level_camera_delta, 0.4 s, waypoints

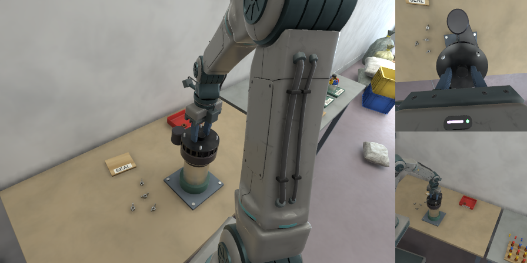R 58 490 556, 0 100 -1, 72 1 69, 44. Base. Camera 1529, 7 65 76, 100 -10 0

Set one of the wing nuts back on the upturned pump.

R449471455501490501497 B500500500
